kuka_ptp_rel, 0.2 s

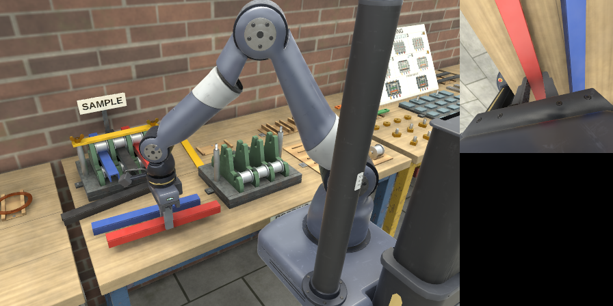R joints -55 39 94 0 46 148, 309 352 38, 0 0 -100, 100 -6 0, 28. Torso joints 484. Base. Camera -374 558 633, 75 -44 -50, -50 -86 0

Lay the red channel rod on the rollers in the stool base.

PTP_REL {A1 0.38, A2 -4.99, A3 -1.17, A4 -0.20, A5 6.47, A6 -7.58}
GRIP(0.0)
